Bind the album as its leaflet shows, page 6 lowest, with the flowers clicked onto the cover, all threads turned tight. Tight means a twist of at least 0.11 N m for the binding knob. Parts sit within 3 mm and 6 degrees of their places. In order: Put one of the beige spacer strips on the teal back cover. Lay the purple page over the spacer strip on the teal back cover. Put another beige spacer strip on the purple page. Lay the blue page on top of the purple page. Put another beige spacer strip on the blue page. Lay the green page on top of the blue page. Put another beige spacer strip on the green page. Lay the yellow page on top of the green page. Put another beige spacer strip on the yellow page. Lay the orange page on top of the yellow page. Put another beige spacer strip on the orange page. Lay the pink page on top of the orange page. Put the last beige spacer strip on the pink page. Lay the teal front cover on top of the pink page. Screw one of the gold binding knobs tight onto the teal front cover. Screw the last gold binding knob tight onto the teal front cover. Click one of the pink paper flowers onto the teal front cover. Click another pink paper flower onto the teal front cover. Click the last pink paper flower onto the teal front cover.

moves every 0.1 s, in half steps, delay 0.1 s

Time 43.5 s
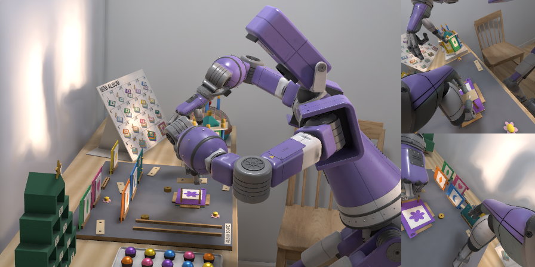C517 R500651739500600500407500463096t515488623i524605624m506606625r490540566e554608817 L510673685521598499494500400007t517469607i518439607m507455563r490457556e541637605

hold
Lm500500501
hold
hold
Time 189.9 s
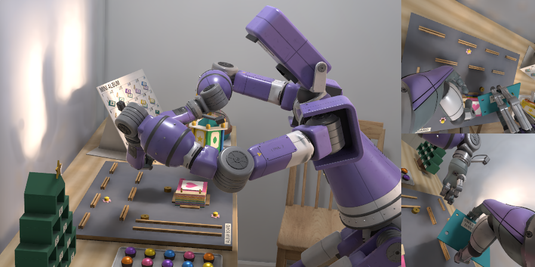C517 R480648697459591506420467450086t515498624i524600626m507598625r490543555e528609782 L476648672557533575549413501006t517468607i518437608m507456574r490460566e529636618

R550526493503534482500 L506496479494546546500
R558532491504542478500 L506496479494546546500
R563538490504548476500 L508496479494546546500
R562538492504546478500e488500430 L508498479492546545500
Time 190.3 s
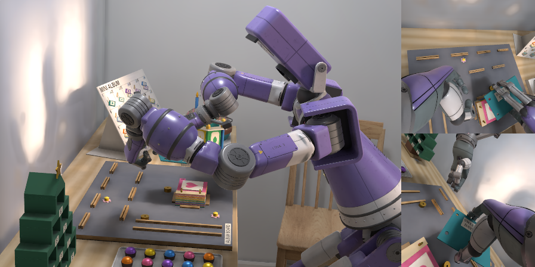C517 R491654696473595515407478471086t515498624i524600626m507598625r490543555e525609772 L477648667563557552573434483006t517468607i518437608m507456574r490460566e530634617

R556536492503540480500e495486441 L508498479492544545500
R543540495502532484500e501474452 L510496480494544546500
R528546495503522488500e499490465 L512498478494546544500
R515544498502512494500e497508481 L512498478494546544500
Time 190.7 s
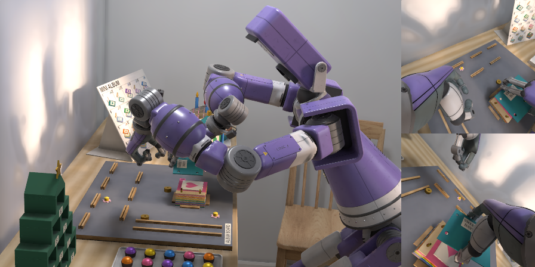C517 R503663695493597522400493500086t515498624i524600626m507598625r490543555e524607759 L478648661553580528582460460006t517468607i518437608m507456574r490460566e533634612

R506538500 L512498478494546546500
R502522501 L512500478492544544500
L512500480493542540500
L511500482494538536500
